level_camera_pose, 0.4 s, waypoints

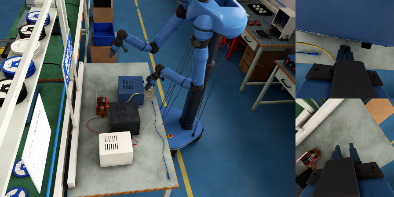R -196 1083 1628, -37 92 13, 35 0 94, 30. L 107 1296 1488, -39 92 -4, -9 0 100, 8. Base. Camera 1352, 6 69 72, 100 -9 0
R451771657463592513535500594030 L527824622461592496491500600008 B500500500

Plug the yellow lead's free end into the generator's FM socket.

L525824622461592496491500600000
